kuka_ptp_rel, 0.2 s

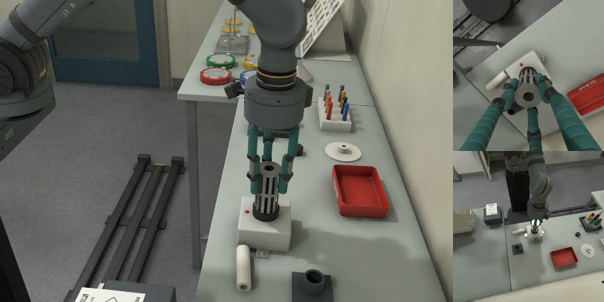R joints 18 -27 42 89 -15 57 -15, 622 18 129, 0 0 -100, -16 99 0, 44. Torso joints 834. Base. Camera 619 -633 613, -10 83 -54, 99 12 1

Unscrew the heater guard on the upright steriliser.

PTP_REL {A1 1.37, A2 -1.83, A3 0.73, A4 -1.54, A5 -0.46, A6 1.50, A7 -25.51}
GRIP(34.1)
